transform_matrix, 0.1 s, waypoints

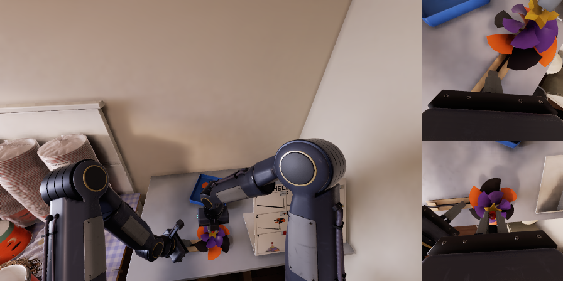R 382 -53 129, 0 0 -100, 1 -100 0, 15. L 381 56 31, 32 -48 -82, -84 -55 0, 0. Base. Camera 60 -10 793, 82 -9 -57, -11 -99 0
right matrix: 1.000 0.007 -0.001 0.382 0.007 -1.000 -0.003 -0.053 -0.001 0.003 -1.000 0.129; gripper: 0.015
left matrix: 0.450 -0.835 0.317 0.381 -0.681 -0.550 -0.483 0.056 0.577 0.001 -0.816 0.031; gripper: 0.000
base: 0.000 0.000 0.000

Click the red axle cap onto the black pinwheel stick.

right matrix: 1.000 0.010 0.001 0.382 0.010 -1.000 0.002 -0.053 0.001 -0.002 -1.000 0.128; gripper: 0.000
left matrix: 0.452 -0.834 0.315 0.381 -0.683 -0.551 -0.480 0.056 0.574 0.002 -0.819 0.029
